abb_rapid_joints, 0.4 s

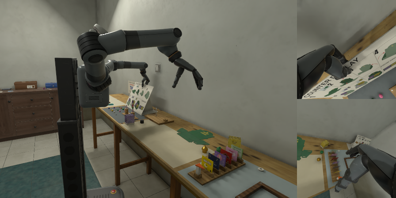R joints 36 121 -21 107 -81 69 -138, 492 -390 401, 0 0 -100, 91 -42 0, 96, tips 17 -13 122, 29 106 123, 6 107 125, -18 107 121. L joints 64 94 -67 65 103 -76 0, 508 646 249, -40 -10 -91, -88 -22 42, 0, tips 17 -35 123, 24 -49 124, 6 -50 124, -13 -49 122. Torso joints 667. Base. Camera 110 -1161 518, 24 95 -21, 97 -24 2
T_ROB_R: MoveAbsJ [36.1,121.2,-21.3,106.5,-81.4,69.2,-138.4], vmax, fine, tool0;
T_ROB_R: g_MoveTo 96.0;
T_ROB_R: Set_thumb [16.9,-12.7,121.9];
T_ROB_R: Set_index [29.1,106.0,123.5];
T_ROB_R: Set_middle [5.6,107.0,124.6];
T_ROB_R: Set_ring [-18.0,106.8,121.1];
T_ROB_L: MoveAbsJ [63.6,93.7,-67.4,65.2,102.7,-76.0,0.4], vmax, fine, tool0;
T_ROB_L: g_MoveTo 0.0;
T_ROB_L: Set_thumb [16.6,-35.3,123.0];
T_ROB_L: Set_index [23.6,-48.8,124.4];
T_ROB_L: Set_middle [5.6,-49.8,124.2];
T_ROB_L: Set_ring [-12.8,-49.3,121.8];
Set_torso [667.3];
Set_base [0.0,0.0,0.0];

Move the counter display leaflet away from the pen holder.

T_ROB_R: MoveAbsJ [35.9,120.9,-20.9,106.5,-81.6,69.5,-138.2], vmax, fine, tool0;
T_ROB_L: MoveAbsJ [64.1,89.5,-67.2,59.5,101.1,-75.7,-1.3], vmax, fine, tool0;
T_ROB_L: Set_thumb [20.6,-59.6,113.1];
T_ROB_L: Set_index [22.6,-31.8,116.2];
T_ROB_L: Set_middle [5.6,-46.1,121.9];
T_ROB_L: Set_ring [-12.8,-46.5,120.7];
